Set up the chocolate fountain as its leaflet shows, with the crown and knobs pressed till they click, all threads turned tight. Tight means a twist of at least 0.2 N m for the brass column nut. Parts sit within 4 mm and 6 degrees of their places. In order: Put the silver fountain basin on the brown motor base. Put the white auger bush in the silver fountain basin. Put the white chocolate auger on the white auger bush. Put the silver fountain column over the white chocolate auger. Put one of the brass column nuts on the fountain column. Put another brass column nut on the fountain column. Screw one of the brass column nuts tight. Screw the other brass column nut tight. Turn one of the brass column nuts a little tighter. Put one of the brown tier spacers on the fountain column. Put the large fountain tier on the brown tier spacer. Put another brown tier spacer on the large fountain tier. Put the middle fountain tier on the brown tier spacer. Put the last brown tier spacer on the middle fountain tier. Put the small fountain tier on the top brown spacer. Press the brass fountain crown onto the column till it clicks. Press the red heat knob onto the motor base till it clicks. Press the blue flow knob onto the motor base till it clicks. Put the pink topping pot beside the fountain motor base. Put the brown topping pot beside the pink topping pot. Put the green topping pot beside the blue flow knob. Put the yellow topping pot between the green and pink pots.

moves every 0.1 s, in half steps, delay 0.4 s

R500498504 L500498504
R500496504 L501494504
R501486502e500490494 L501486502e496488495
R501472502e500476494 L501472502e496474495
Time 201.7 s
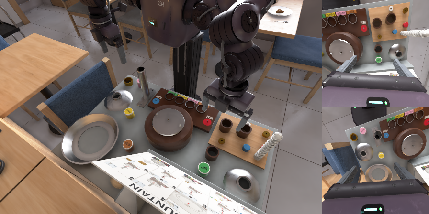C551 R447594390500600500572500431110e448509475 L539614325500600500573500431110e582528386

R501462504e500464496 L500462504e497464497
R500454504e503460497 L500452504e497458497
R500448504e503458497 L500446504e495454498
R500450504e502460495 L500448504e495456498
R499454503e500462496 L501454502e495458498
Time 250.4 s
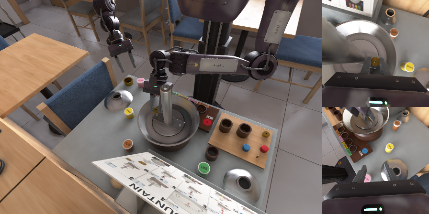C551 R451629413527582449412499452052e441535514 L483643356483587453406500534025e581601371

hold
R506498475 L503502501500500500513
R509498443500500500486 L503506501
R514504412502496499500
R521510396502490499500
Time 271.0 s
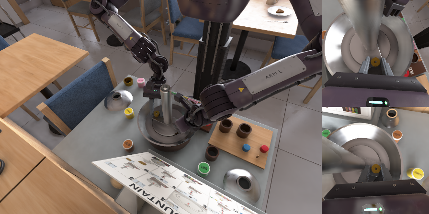C551 R484648356491587451402500519033e436569442 L508648343468586539577500563033e596563336

R504498505500382500500e509462439 L498498494501382502500
R504498505499386498481 L502500495501384502481
R502498506501404497500 L503498497498404501500
R504496505500432500500 L502498499498432501500
R503496503500482500500 L503498501500482500500
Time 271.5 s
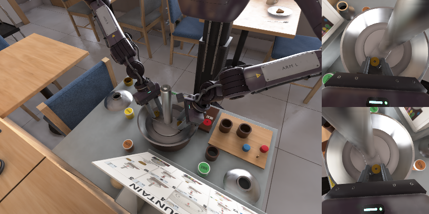C551 R485648357539587469440499420033e431556440 L507648342451587490478500598033e616573345

R503498503500534500500 L502500506499534498500
R500500500498576501500 L500500506499576498500
R500500500500604500500 L501500508499606498500
R498500501500616500500e483534568 L501500508500618500500
R498500501499618498500 L503500508500620500500
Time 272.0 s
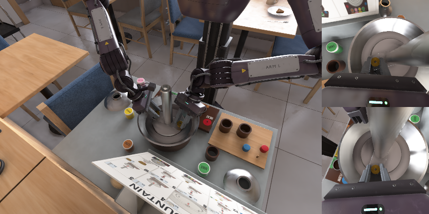C551 R485648357548587487473500404026e434552431 L507648341458586472443500582024e613578347

R497500503499618498500 L503500508498618501500
R498500505499616498510 L505500507498616501510
R500498506499596498508 L505500507498596501509
R501498508499568498500 L506500504498568501500
R505498507499518498500 L503498503498518501500
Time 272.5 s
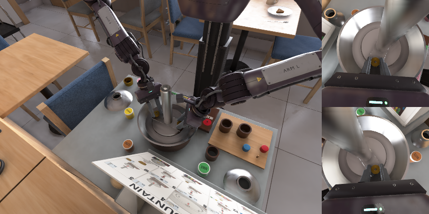C551 R484648356512587451403499475025e431562446 L507648343455586522543499590024e609567340

R503498503499468498500 L501496502498468501500
R505498502500426500500 L500500500500426500500
R507498502500398500500 L499500496500398500500
R504498500500384500500 L498498494500384500500
R503498503499382498500 L498498494500382500500
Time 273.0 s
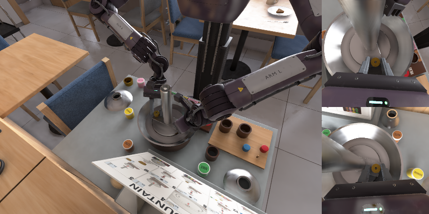C551 R484648356493586450401500513033e434567443 L507648344466587537574500568033e599564337

R504498505499382498500 L500498496500382500500
R504498505500384500481e526460409 L502498495498384501481
R504496505500404500500 L503498497498404501500
R504496505500430500500 L504498499498430501500
R502498506502462499500 L503498501498462501500
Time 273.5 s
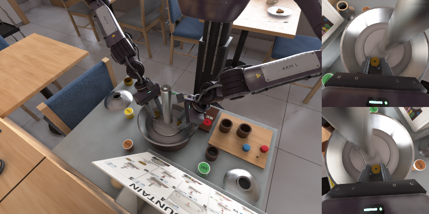C551 R485648357536587465431499428033e430558444 L507648342451587495489499599033e615571343

R501496504500486500500 L501500502500486500500
L501500502
hold
hold
hold
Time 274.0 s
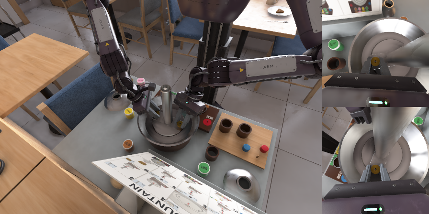C551 R485648357550586495490500400025e436550426 L508648341464586465430500572024e610580348

hold
hold
R501496504
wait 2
R501496504500524500500 L499500503500524500500
R503496501500552500500 L500500504500554500500
R503496501500582500500 L498500505499584498500
R500496500499606498500 L498500507499606498500
R500496500499616498500 L498500507500616500500
R499496503499616498500 L501500508500618500500
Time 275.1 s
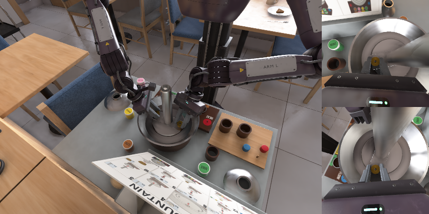C551 R485648357548587488478499402025e434552432 L507648342460586470439500580024e613577346

R500496504499618496500 L501502508500618500500
R498496505499614496510 L503500508500614500510
R500496506499594498508e530540466 L503500508498594501509
R503496508499564498500 L502500506498562501500
R505496507499512498500 L501500504500512500500
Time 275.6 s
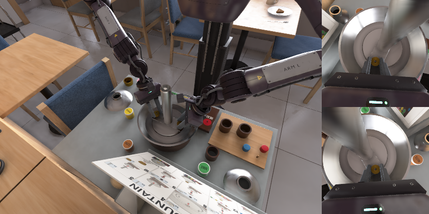C551 R484648356515587453406499467025e431562446 L507648343453586518536499593024e609566339

R504498505500462500500 L499500503500464500500
R503498501500420500500 L498500501498422501500
R505500502500394500500 L497498499498394501500
R505498502500384500500 L499498496500384500500
R503498503499382498500 L500498494500382500500
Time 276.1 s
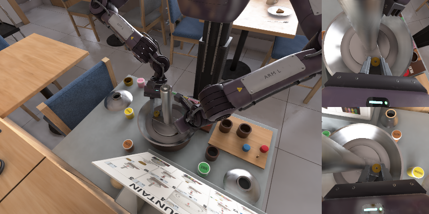C551 R484648356489586451402500522033e435568442 L508648343470586540580499561033e596562336

R503500503501382497500 L500498494498382501500
R504500505500386500481 L502500495498386501481
R504496505500408500500 L503500497501406502500
R502496506500438500500 L502498499500436500500
R501496504500488500500 L501498504497488499500
